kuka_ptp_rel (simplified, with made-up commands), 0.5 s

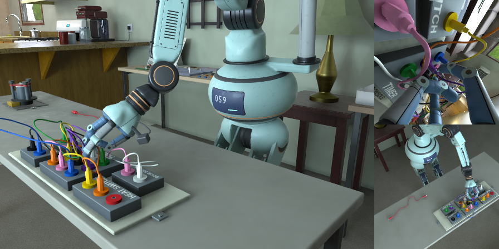R joints -13 53 100 51 -36 -20, 629 45 784, 70 -29 -66, 60 -27 75, 25, tips 0 28 102, 15 6 143, -18 4 143. Torso joints 271. Base. Camera 977 730 1068, -67 -68 -28, -71 70 -1

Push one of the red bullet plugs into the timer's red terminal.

PTP_REL {A1 0.02, A2 -0.08, A3 -0.01, A4 0.07, A5 0.06, A6 -0.11}
GRIP(24.1)
SET_index({index_x -2.3, index_y 0.7, index_z 3.6})
SET_middle({middle_x 5.9, middle_y 2.1, middle_z 3.0})
